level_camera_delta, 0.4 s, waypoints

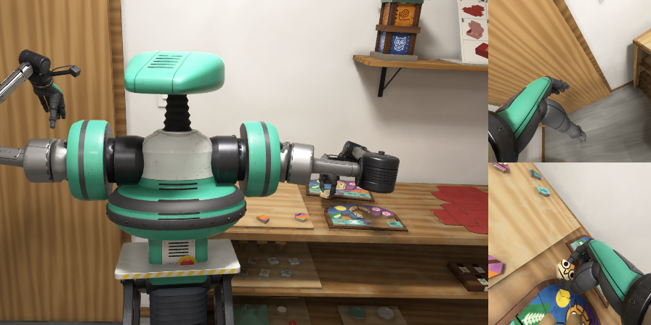R 336 608 1434, 0 100 2, -38 -2 92, 25, tips 15 18 124, 15 71 126, 6 45 63, -10 43 56, -22 42 50. L -580 352 1312, 0 100 1, 16 1 -99, 96, tips 15 12 123, 21 -106 124, 4 -106 125, -13 -107 122, -28 -104 102. Base. Camera 681, 2 33 94, 100 -5 0

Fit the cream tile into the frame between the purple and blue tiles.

R600513461500482499485t500509499i501490498m500500500r500500500l500500500 L500501500500500500500 B500500500
